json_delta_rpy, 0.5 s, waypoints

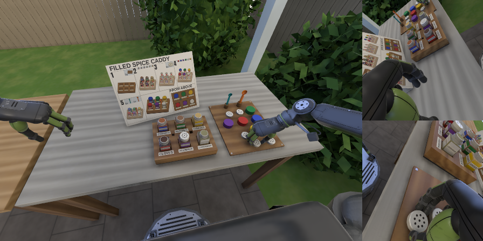R 359 -418 20, -1 1 -100, 18 98 1, 33, tips 15 19 125, 24 67 126, 6 68 126, -10 41 65, -21 39 59. L 412 332 212, -1 0 -100, -17 99 0, 61, tips 15 -9 125, 24 -85 126, 6 -85 125, -10 -40 66, -21 -39 60. Base. Head -11 50. Camera 98 -15 572, 63 -12 -77, -19 -98 0

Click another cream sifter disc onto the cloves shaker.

{"right": {"position": {"x": 9.3, "y": 77.9, "z": 59.5}, "grip": 0.19, "thumb": {"thumb_x": 0.1, "thumb_y": 8.4, "thumb_z": -1.6}, "index": {"index_x": -1.0, "index_y": -4.0, "index_z": -1.0}, "middle": {"middle_x": 0.0, "middle_y": -5.0, "middle_z": -1.0}, "ring": {"ring_x": -1.0, "ring_y": 0.0, "ring_z": -5.2}, "little": {"little_x": 1.0, "little_y": 0.0, "little_z": -3.0}}, "left": {"position": {"x": -0.7, "y": -0.2, "z": 0.4}, "grip": 0.64, "thumb": {"thumb_x": 0.0, "thumb_y": 0.4, "thumb_z": 0.0}, "index": {"index_x": 0.0, "index_y": -0.1, "index_z": 0.0}, "middle": {"middle_x": 0.0, "middle_y": -0.9, "middle_z": -0.1}, "ring": {"ring_x": 0.0, "ring_y": -0.1, "ring_z": -0.5}, "little": {"little_x": 0.2, "little_y": 0.1, "little_z": 0.0}}, "head": {"pan": 0.2, "tilt": 0.0}}
